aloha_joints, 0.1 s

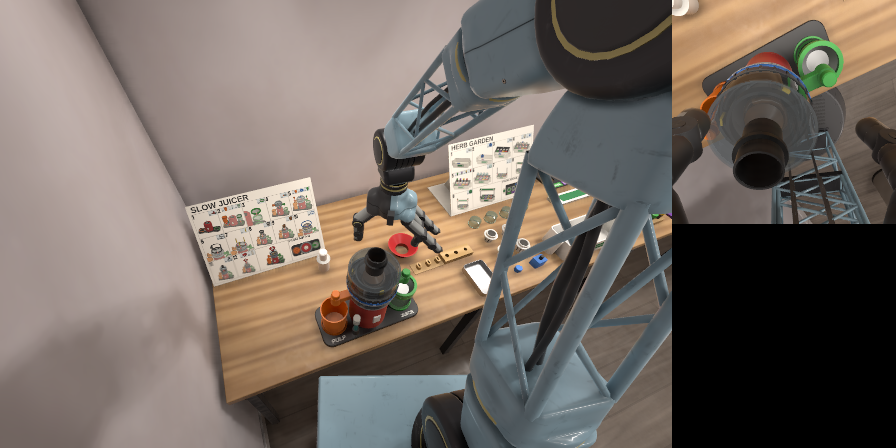R joints -10 11 -1 130 -3 40 112, 512 67 349, -2 -4 -100, -17 -98 4, 123, tips 0 -74 176, 30 123 159, 0 72 179, -30 125 157. Torso joints 596. Base. Camera 18 203 984, 65 -1 -76, -1 -100 0
[-0.178, 0.195, -0.009, 2.268, -0.057, 0.701, 1.952, 0.81, 0.000, -0.074, 0.176, 0.030, 0.123, 0.159, 0.000, 0.072, 0.179, -0.030, 0.125, 0.157, 0.596, 0.000, 0.000, 0.000]

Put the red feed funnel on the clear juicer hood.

[-0.089, 0.271, 0.029, 2.222, -0.066, 0.660, 1.874, 0.83, 0.000, -0.076, 0.176, 0.030, 0.125, 0.157, 0.000, 0.073, 0.178, -0.030, 0.125, 0.157, 0.596, 0.000, 0.000, 0.000]
